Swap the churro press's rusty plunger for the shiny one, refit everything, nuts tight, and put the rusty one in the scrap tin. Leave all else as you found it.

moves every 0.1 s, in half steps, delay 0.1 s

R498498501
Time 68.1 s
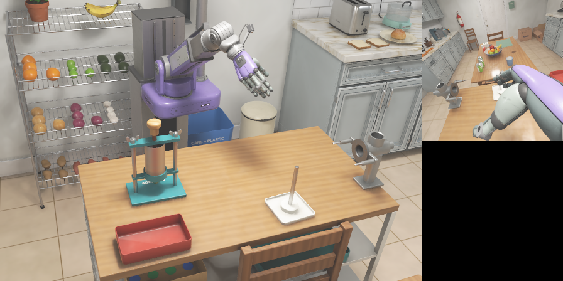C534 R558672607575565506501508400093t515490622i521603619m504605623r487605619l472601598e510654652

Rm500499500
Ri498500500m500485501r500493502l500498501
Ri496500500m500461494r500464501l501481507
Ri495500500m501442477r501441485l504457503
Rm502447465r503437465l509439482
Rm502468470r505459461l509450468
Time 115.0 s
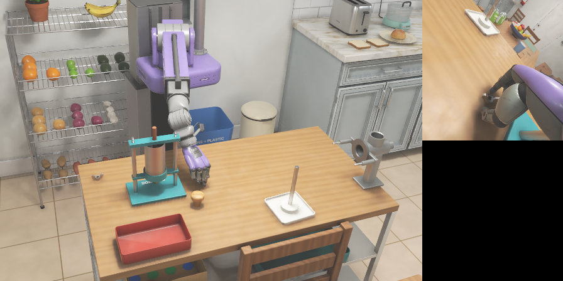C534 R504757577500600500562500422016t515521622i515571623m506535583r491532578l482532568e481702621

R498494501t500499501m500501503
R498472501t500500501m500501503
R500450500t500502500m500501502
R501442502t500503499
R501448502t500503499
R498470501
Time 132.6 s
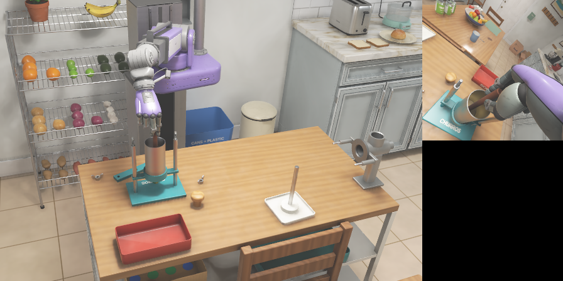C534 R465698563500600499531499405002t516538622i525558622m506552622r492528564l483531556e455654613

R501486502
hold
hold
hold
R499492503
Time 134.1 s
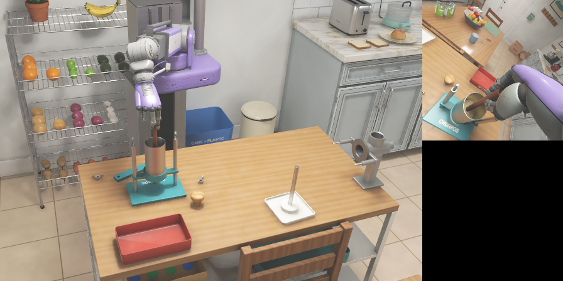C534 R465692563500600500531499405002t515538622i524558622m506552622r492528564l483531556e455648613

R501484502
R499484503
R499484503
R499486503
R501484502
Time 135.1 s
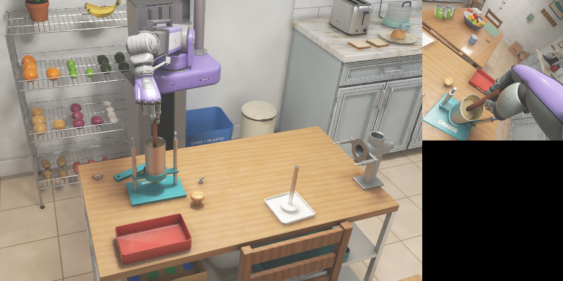C534 R465686563500600500531499405002t515538622i524559622m506552622r492528564l483531556e455644613

R501484502
R499484503
R499484503
R499484503
R501484502
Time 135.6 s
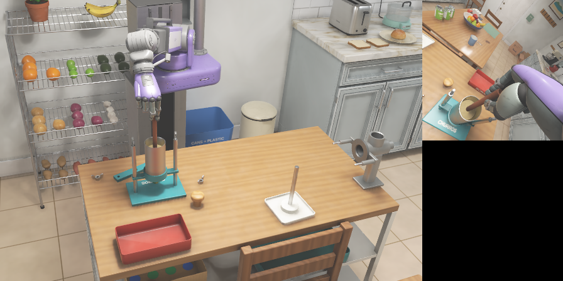C534 R465683563500600500531499405002t515538622i524558622m506552622r492528564l483531556e455642613

R501484502
R499484503
R499486503
R499486503
R501484502
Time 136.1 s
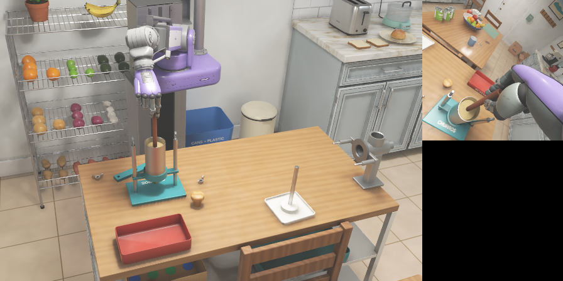C534 R465681563500600500531499405002t515538622i524558622m506552622r492528564l483531556e455639612

R501484502
R499484503
R499484503
R499484503
R501484502
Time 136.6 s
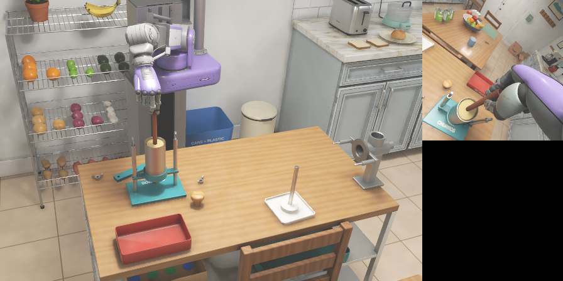C534 R465678563500600500531499405002t515538622i524558622m506552622r492528564l483531556e455637612

R501484502
R501484502
R499484503
R499484503t500521490i497486495m500495497
R499484503
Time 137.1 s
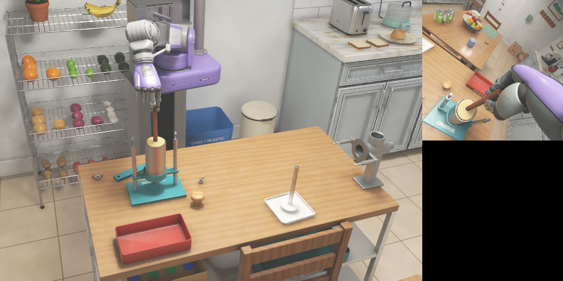C534 R465675563500600500531499405002t515538622i524559622m506552622r492528564l483531556e455635612

R499484503
R499478503
R499472503
R501476502
hold
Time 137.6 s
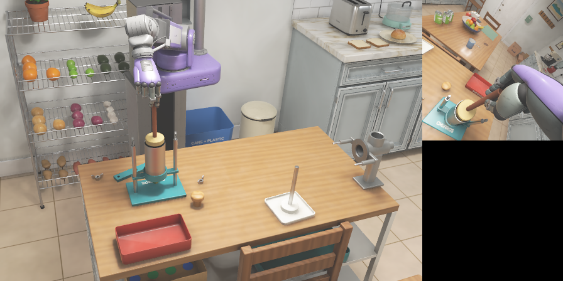C534 R465671563500600499531499405002t515538621i524559622m506553622r492528564l483531556e455631612

hold
R498500501
hold
hold
R501476502t501519492i497488496m500496498
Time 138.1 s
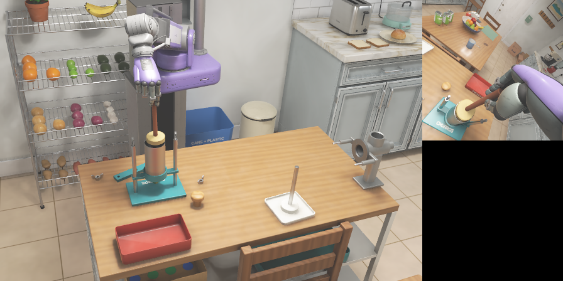C534 R465671563500600500531499405002t515538621i524559622m506553622r492528564l483531556e455631612

R501456502t500516493i497489497m500497499
R500446500t500515494i498490497m500498499
R499452496t500513495
R501470480t500512495i498490497
R503484463500502500500m500498499
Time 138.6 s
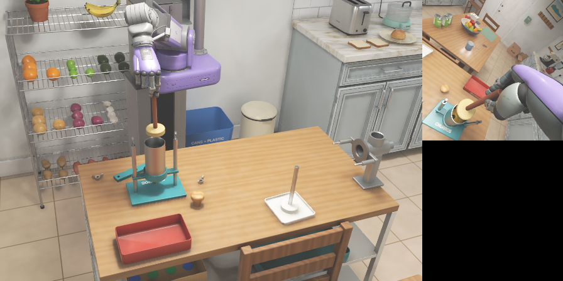C534 R465662562500600499531499405003t515538622i524559622m506554622r492528564l483531556e455623611

R505504438500506500500t500512495
R506520421500510500500i498492498
R506536404498512501500t500511496
R507548395498514501500
R508558392498516501500
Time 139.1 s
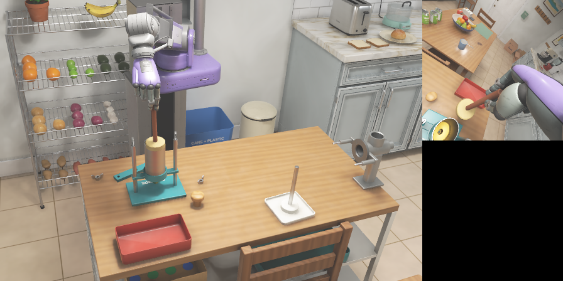C534 R466665547500600500525500403003t515538622i523559622m506553622r492528564l483531556e457624596

R509564394498518501500
R506572397498518501500
R506580404497518499500
R505588412497518499500
R505594423498516501500
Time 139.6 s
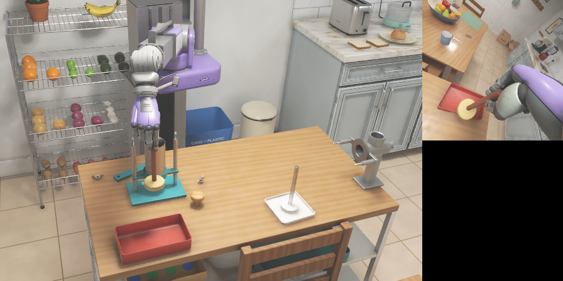C534 R468684518500600500510500400003t515538622i523559622m506553622r492528564l483531556e462638572

R503592441498514501500
R502586461498512501500
R501572480
R502554493500504500500
R500528500
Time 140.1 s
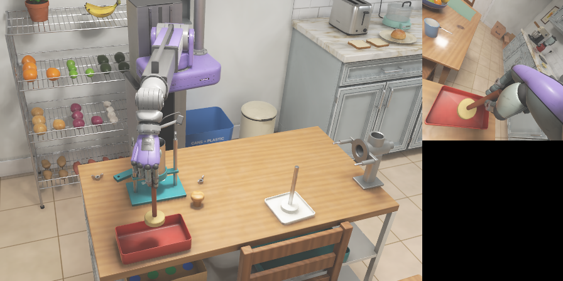C534 R469706506500600500500500400003t515538622i523559622m506553622r492528564l483531556e466657560

hold
hold
hold
Rm501499500
hold
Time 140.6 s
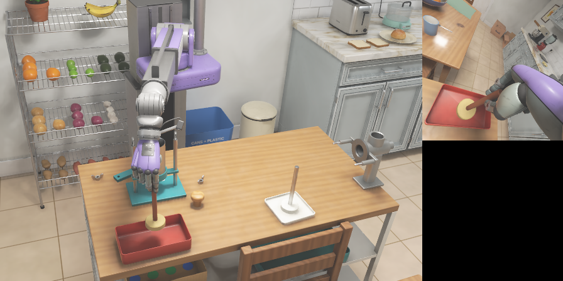C534 R469708506500600500500500400003t515538622i523559622m506553622r492528564l483531556e466661559

hold
R501494504
hold
hold
hold
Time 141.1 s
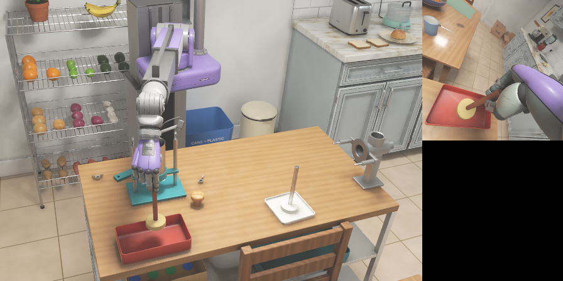C534 R469708507500600500500500400004t515538622i523559622m506553622r492528564l483531556e466661560

R487516505
R478538508
R478556508
R488560507
R495554504
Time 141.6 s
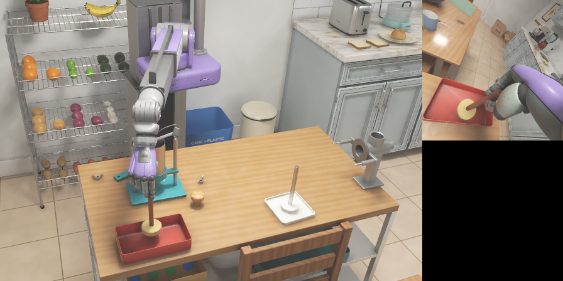C534 R466716507500600500500500400004t515538622i523559622m506553622r492528564l483531556e464666560

R497542503
R499522503
hold
hold
hold
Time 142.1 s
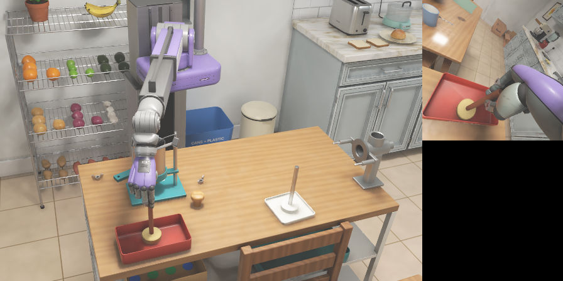C534 R466724508500600500500500400003t515538622i523559622m506553622r492528564l483531556e463674561

R498502501500502500500t500509497i499494499m500501500
Rt500503499i500498500m500501500r500500499
Rt500499500i500501500r500499500
Rr499500500
R499500503500498500500t500499500i499501500m500501500r500500499
Rt500499500m500502500r500501500
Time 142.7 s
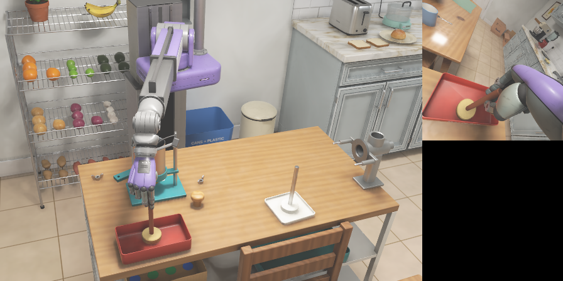C534 R466724507500600500499500400006t515536622i524561623m506554622r492528565l483531557e463675561

Rt500497499i500503500m500504500
Rt500493500i500507501m500511501r500500503l500499504
Rt500492500i500512500m500513501r500500503l500500504
Ri500507500r499502509l500500509
Ri500501499l500500505
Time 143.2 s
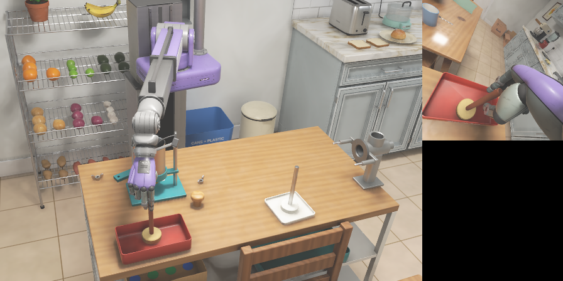C534 R466724508500600500500500400023t514529622i523570623m506565623r492528568l482531560e463675561

Ri500497500r500501505l500501508
Rr500501503l500501506
Rr500501503l500502506
Rr500501503l500501502
Rl500501502
hold
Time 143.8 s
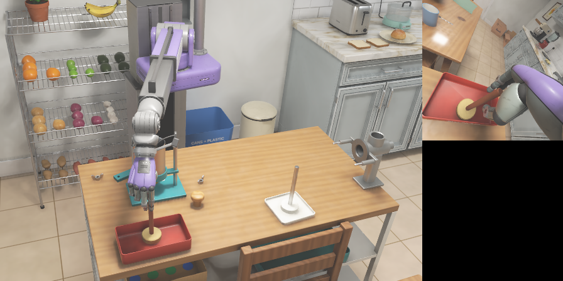C534 R466724508500600500500500400026t514527622i523568623m506568623r491531577l482532569e463675561

R499492503
R499468503
R501442502
R503424503
R514426508
R541434517
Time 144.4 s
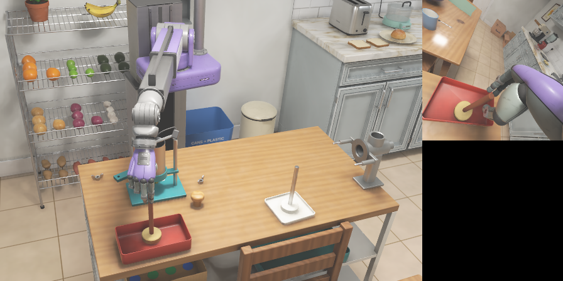C534 R466715508500600500500500400026t514527622i523568623m506568623r492531578l482532570e463667561

R572446526
R601458537
R619468543
R630474545
R633478546
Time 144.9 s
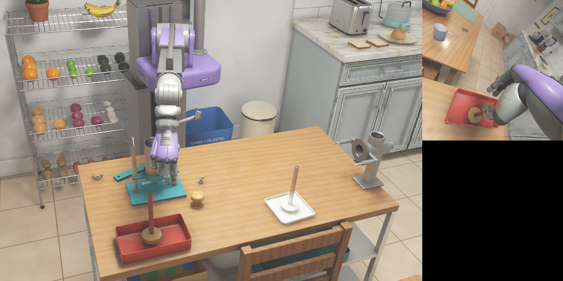C534 R484703514500600500500500400026t514527622i523568623m506568623r492531578l482532570e479656567

R632484544500498500500
R630486545
R630490545
R630492545499498498500
R630496545
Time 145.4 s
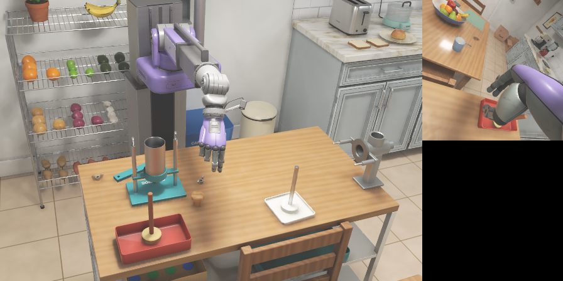C534 R518699525499600499500499400026t514527622i523568623m506568623r492531578l482532570e508653578

R631498547
R631500547
R630504545
R630508545502498499500
R630514545
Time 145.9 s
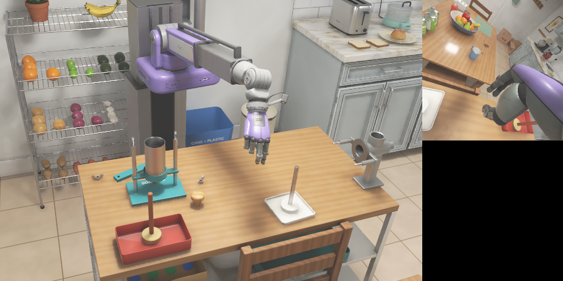C534 R550700536500600499501499400026t514527622i523568623m506568623r492531578l482532570e535654587

R621522542
R606532537499498498500
R572540526
R538538516
R513524506
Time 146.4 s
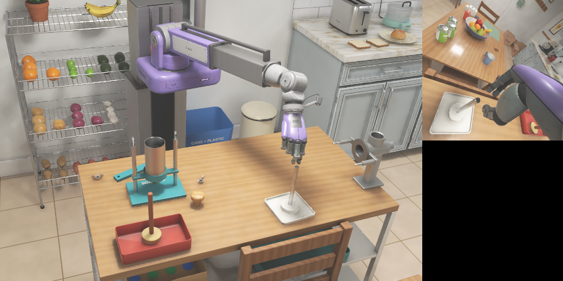C534 R577705545500600500502500400026t514527622i523568623m506568623r492531578l482532570e559660595

hold
hold
hold
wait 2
R494498502
R494498500
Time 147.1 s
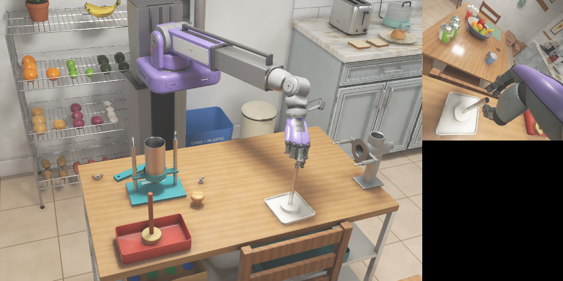C534 R580710546500600500503500400026t514527622i523568623m506568623r492531578l482532570e561662595

hold
hold
hold
R497516499
R497536497
R497552497500502500500
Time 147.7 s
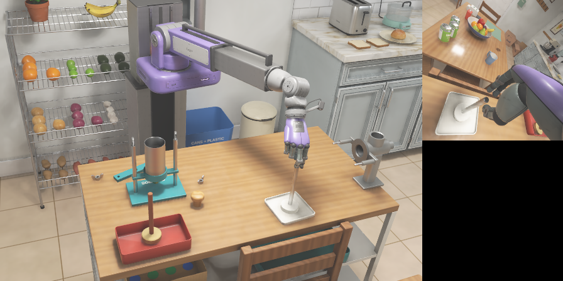C534 R580711546500600500503500400026t514527622i523568623m506568623r492531578l482532570e561663595

R496556500
R496544501
R496528501
R496512501
hold
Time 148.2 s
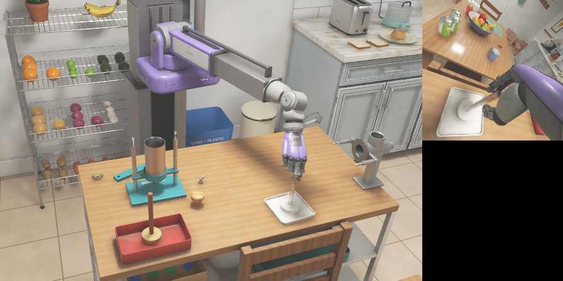C534 R579723546500600500502500400026t514527622i523568623m506568623r492531578l482532570e561674594

hold
hold
R498498501t501503500i500495500m500496500
Rt501505500i500493499m500495500
Ri500493499m500495500
Rt500504500i500495499m500495500
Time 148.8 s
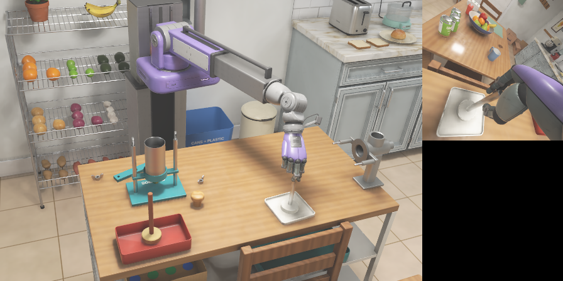C534 R579724545500600500502500400019t515530622i523563623m506564623r492531578l482532570e561674594

Rt500504500m500495500
Rt500504500m500495500
Rt500504500m500495500
Rt500504500m500495500
Rt500499500m500499500
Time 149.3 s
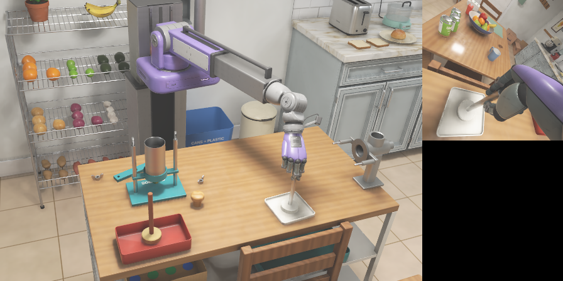C534 R579723545500600500502500400009t515535622i523560622m506558623r492531578l482532570e561674594

Rt500503499i500503501m500497499
Rt501511496i500499500m500494497r500499497l501499498
Rt502518492i499495498m499490495r500499496l501499496
Rt501513495i499495499m499492496l502499496
Rt500508497i499496499m499495497r500499496l502499496
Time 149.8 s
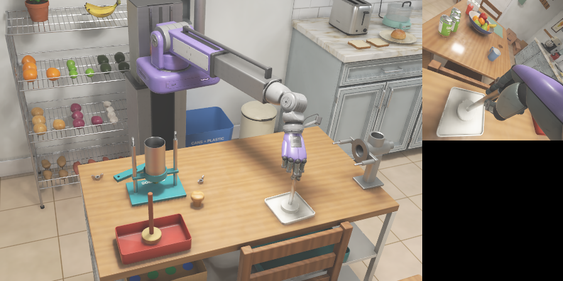C534 R579724545500600500502500400005t516539621i524561622m506556622r492531576l482531567e561674594

Rt500509496i499494498m500496498r500499496l502500496
Rt500509497i499493498m500498499r500499496l501499496
Rt500510496i499492498m500497499r500499496l501499496
Rr500499496l500499496
hold
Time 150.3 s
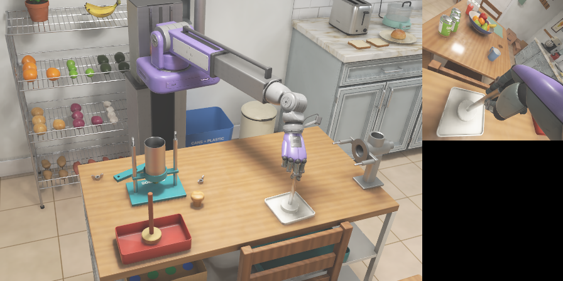C534 R579724545500600500502500400003t516539621i524562623m505554621r492529571l484530561e561674594

R498486501t499510496r500499496
R496466501r500499496l500501498
R493438503i498492498r500500496
R484416504500498500500t500511496
R469402508t500512495i498491497m500496498r500500497
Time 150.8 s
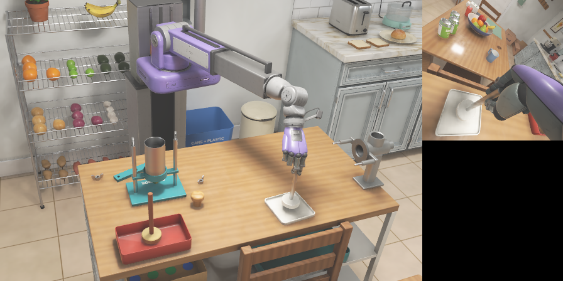C534 R579718546500600500502500400003t515539621i524561623m505554622r492528566l483531557e560669594

R446396510500498500500t501514494i498490497m500495498r500500497
R428398512500498500500t501515494i498489497m500494498
R414404515
R406414516500496500500
R399420517
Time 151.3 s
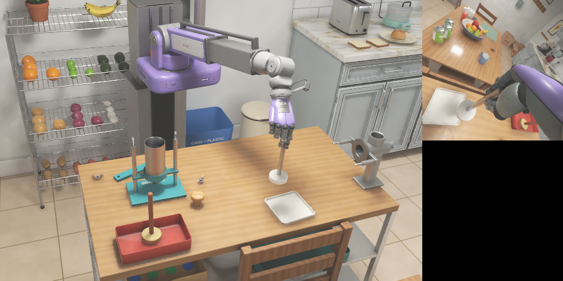C534 R564692548500600499504499400003t515539621i523561623m505553622r492528564l483531557e548649597

R394428519500496500500
R392432519t501516493i498488496
R389438518503496501500
R387440519
R386446520500496500500
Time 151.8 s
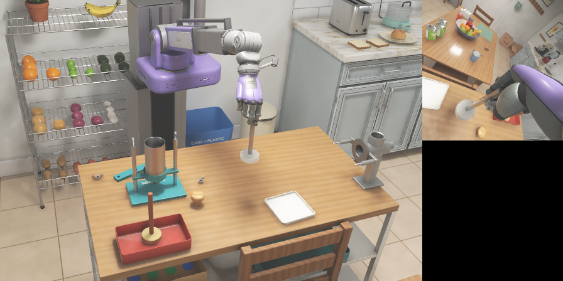C534 R541677552500600499507499400002t515539621i523561622m505553622r492528564l483531557e525635602

R384448520500496500500
R382452521500496500500
R382456521
R380460522500498500500
R380464522501496502500
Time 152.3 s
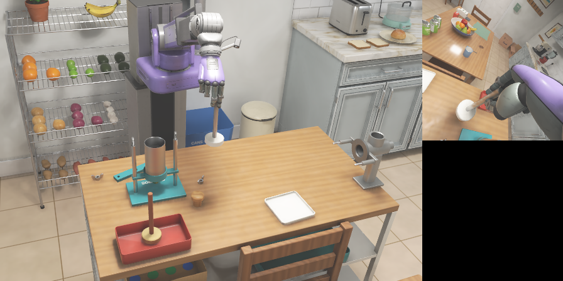C534 R509665557501600500510500401002t515539621i523561622m505553622r492528564l483531557e500625606

R377466521
R377472521500498500500
R380478522500498500500
R386488522
R400500518501498502500
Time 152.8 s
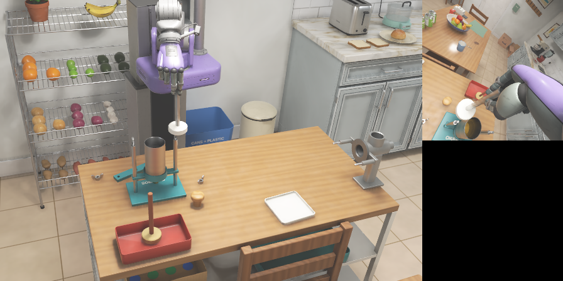C534 R480658561501600500513500401002t515539621i523561622m505553622r492528564l483531557e474620611

R422512514
R448524509
R472534506
R490542502t500516494i498487497
R498544501
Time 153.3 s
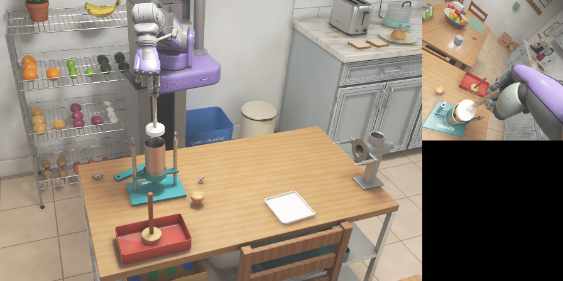C534 R465663564500600500514500401002t515540621i523561622m505553622r492528564l483531557e460624613

R501532502
R499516503
hold
hold
R501496502
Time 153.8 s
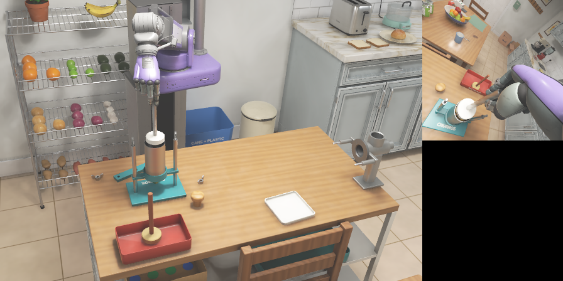C534 R465670564500600500513500401002t514539622i524560622m505553622r492528564l483531557e459630614

hold
hold
R501496502t501517492i498489497m500496498
R503498503
hold
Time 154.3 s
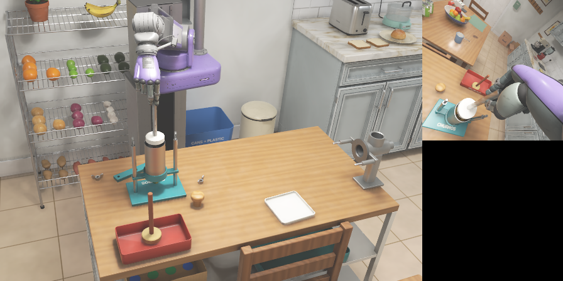C534 R465670564500600500513500401002t514539622i524560622m505553622r492528564l483531557e460630614

hold
hold
R492500501499498498500
R487504500
R490506502
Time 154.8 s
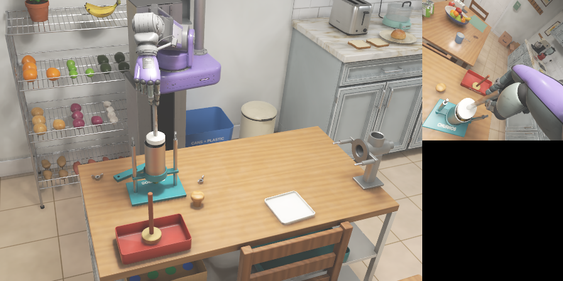C534 R465670564500600500514500401002t514539622i524560622m505553622r492528564l483531557e459630614

R496506501
R499508503
R499512503
R499516503t503517492
R500516500
